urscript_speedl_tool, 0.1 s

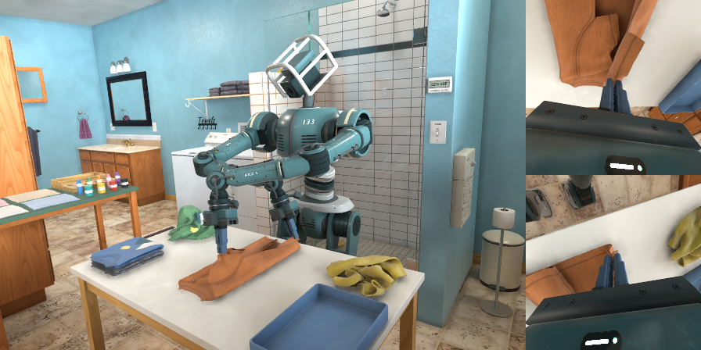R 88 486 1233, 31 92 -25, 69 -40 -60, 5. L -148 432 1017, 2 96 -28, 75 -19 -63, 3. Base. Camera 1382, -1 20 98, 100 5 0

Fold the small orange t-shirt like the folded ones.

speedl(in_tool([0.001, -0.033, 0.009, -0.16, -0.02, -0.01]), a=5) # right
rq_move(241) # right
speedl(in_tool([0.007, -0.082, 0.039, -0.07, -0.08, 0.00]), a=5) # left
rq_move(255) # left
set_base([0.000, 0.000, 0.00])
